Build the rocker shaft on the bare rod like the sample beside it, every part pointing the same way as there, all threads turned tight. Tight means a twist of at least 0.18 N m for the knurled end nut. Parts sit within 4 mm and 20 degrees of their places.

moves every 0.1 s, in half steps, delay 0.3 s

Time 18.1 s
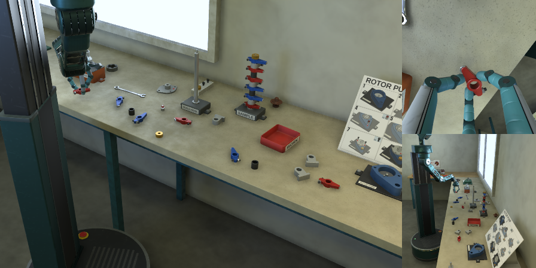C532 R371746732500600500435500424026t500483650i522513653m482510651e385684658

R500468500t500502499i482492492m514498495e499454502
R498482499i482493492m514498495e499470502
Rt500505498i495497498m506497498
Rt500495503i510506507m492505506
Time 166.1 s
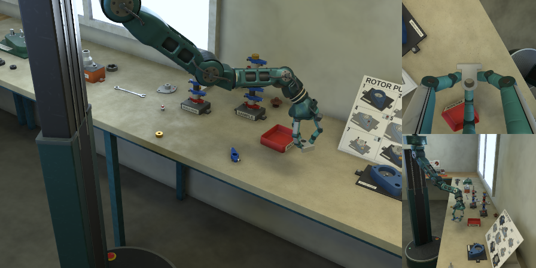C532 R592725597512598486402514517030t500477652i521512652m481511652e506657591

R483490526544548464500i487489493
R484492528546548469500i488488493
R483490530547552480500i488488493
R485488533546554490500i488488493m509496496
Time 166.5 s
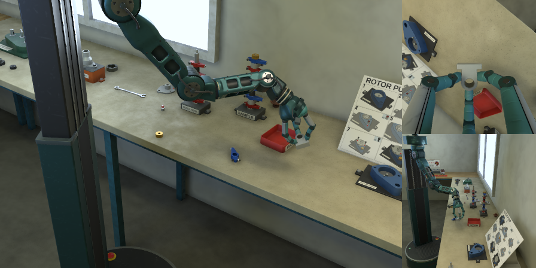C532 R590723602538593501420532551030t500477652i521512652m481511652e492669589

R484486535544556500500i488488493
R483486537545558509500t501512495i488488493
R485484537544558513500t501512495i488488493m508496496
R484484535544556515500t501512495i488488493
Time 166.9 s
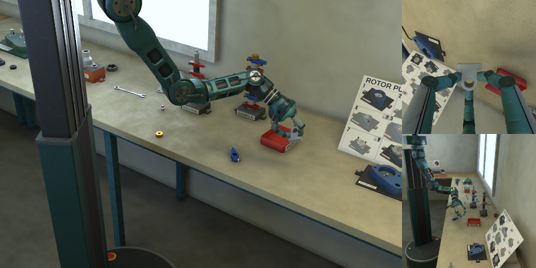C532 R586720609555583513450520584030t500477652i521512652m481511652e485672590

R484480535544556515500t501512495i488488493
R484476535544556515500t501512495i488488493m508496497
R484472535544556513500t501512495i488488493m508496497
R482474534545554509500t501511495i488488493m508496497
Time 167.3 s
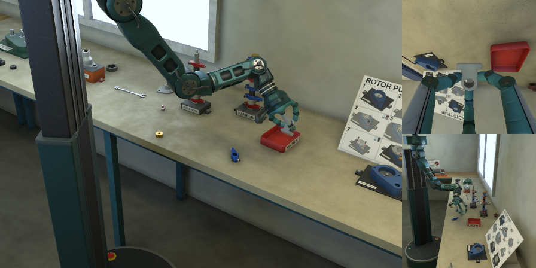C532 R583717616555582517489487599030t500477652i521512652m481511652e490669595

R482474534549554506500t501511495i488488493m508496497
R483474532551552505500t501511495i488488493m508496497
R483474532551550505500t501511495i488488493
R483476530553550506500t501511495i488488493
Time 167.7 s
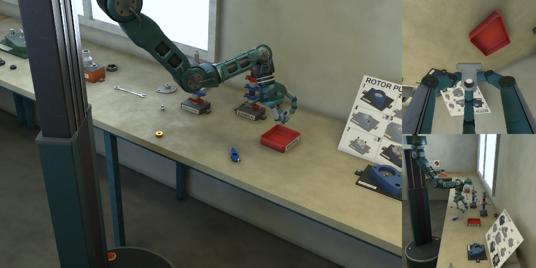C532 R579712624556580521530457585030t500477652i521512652m481511652e494665598

R483476532555548506500t501511495i488488493
R483476532557546507500t501511496i488488493m508496497
R483474532557544513500t501511496i488488493m508496497
R485472533554544521500t501511496i488488493m507496497
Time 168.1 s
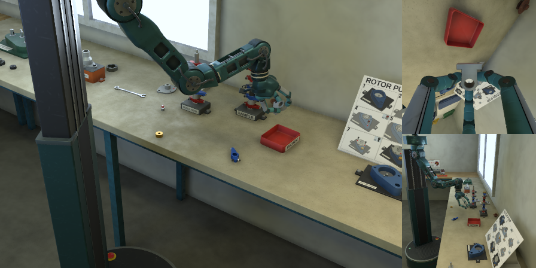C532 R576706631562573527558433547030t500477652i521512652m481511652e492667596

R484472535550546528500t501512495i488487493
R486472535543546536500t501512495i488487493
R486468533536546542500t501511495i488487493
R486464533532546547500t501511495i488487493m507497497
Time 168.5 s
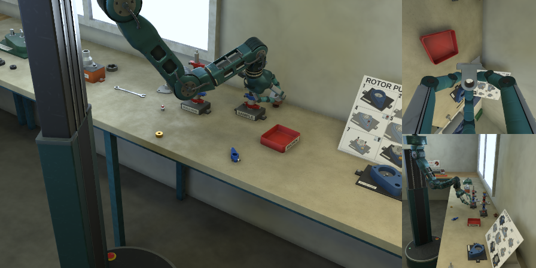C532 R572701638566567533572431496030t500477652i521512652m481511652e489670593

R485464533531548546500t501511495i488487493
R485462533531550540500t501511496i488487493
R484460535533554533500t501511496i489487493
R482460534537556528500t501511496i489487493m507497497
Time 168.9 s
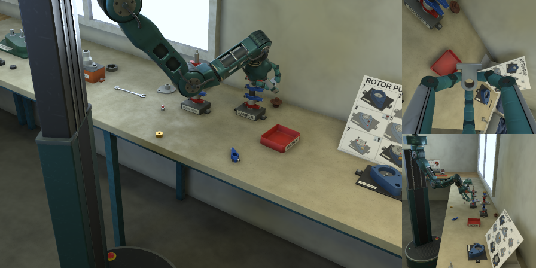C532 R569695646557576532579460454030t500477652i521512652m481511652e494666594

R482460534540556526500t501512495i488487493m507497497
R482462534538556526500t501512495i489487493m507497497
R482460534538556526500t501511495i489487493m507497497
R483464532536554525500t501511495i489487493m507497497
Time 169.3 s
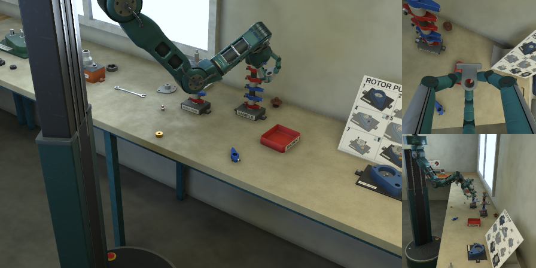C532 R566686653548582531560494420030t500477652i521512652m481511652e494666596

R486468527531546521500t501511495i489487493m507497497
R488476521522536516500t501511495i489487493m507497497
R494486513514522509500i489487493m507497497
Ri489487493m507497497
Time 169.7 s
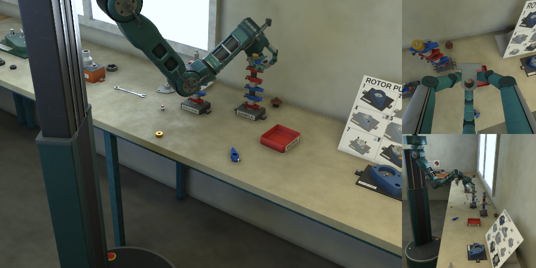C532 R562678660546582534522527406030t500477652i521512652m481511652e489669597

R500498500t501511496i489487493m507497497
Rt501511496i489487493m507497497
Ri489487493m507497497
R500500500500500500500t501511495i489487493m507497497 B500500504
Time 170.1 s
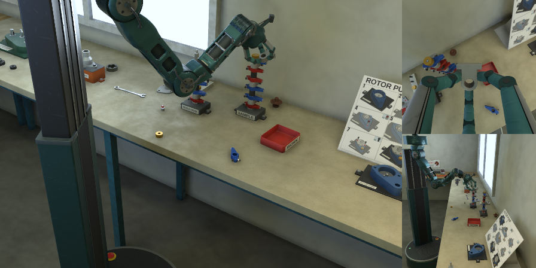C532 R560675663545582535503538408030t500477652i521512652m481511652e487670598

Rt501511495i489487493m507497497 B500500515
Rt501511495i489487493m507497497 B500500531
R497498501i489487493m507497497 B500500546
R497498503i489487493m507497497 B500500558
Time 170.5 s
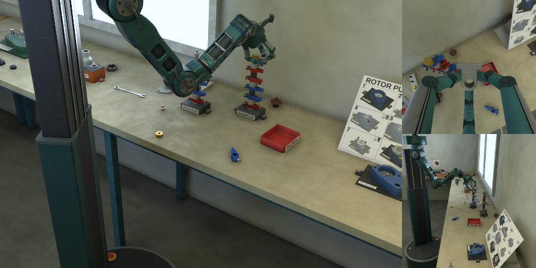C532 R560675664545582535503538408030t500477652i521512652m481511652e487670598

R497500503i489487493m507497497 B500500567
R497500503i489487493m507497497 B500500572
Ri489487493m507497497 B500500574
Ri489487493m507497497 B500500574
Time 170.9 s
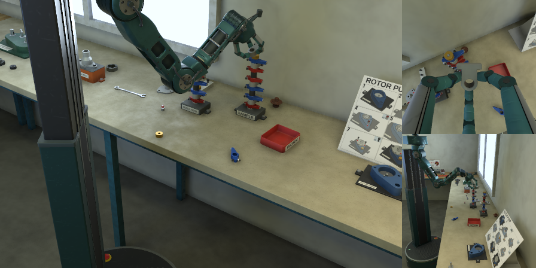C532 R548675679540582541514538409030t500477652i521512652m481511652e483669605

Rt501511496i489487494 B500500570
Rt501511496i489487494 B500500562
Ri489487493m507497497 B500500550
R503500499t501512495i488487493m507497497 B500500537
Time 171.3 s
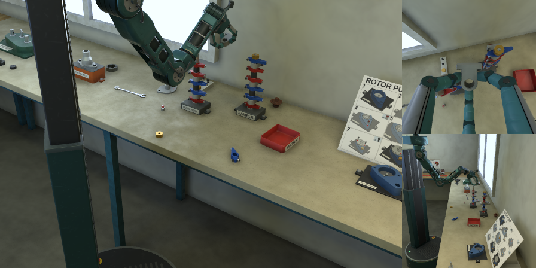C532 R523675703531582548534538414030t500477652i521512652m481511652e475670617

R503500497t501512495i488487493m507497497 B500500522
R503498497t501511495i489487493m507497497
R503498497t501511495i489487493m507497497
Rt501511495i489487493m507497497
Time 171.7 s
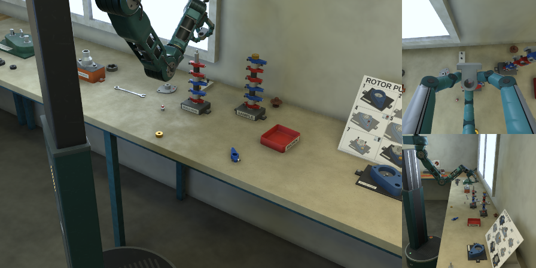C532 R502675717523582552547538420030t500477652i521512652m481511652e468670624

Ri489487493m507497497
R500500500t501511496i489487494m507497498
Rt501511496i489487494m507497498
Ri489487493m507497497
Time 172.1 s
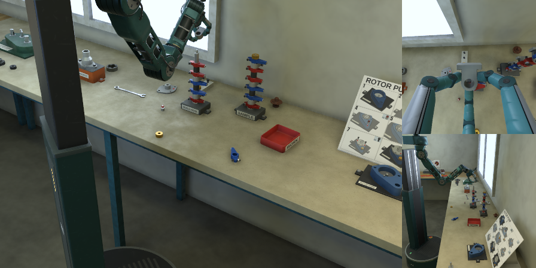C532 R500675718522582553548538421030t500477652i521512652m481511652e468670625

Rt501511495i488487493m507497497
Rt501511495i488487493m507497497
Rt501511495i489487493m507497497
Rt501511496i489487494m507497497
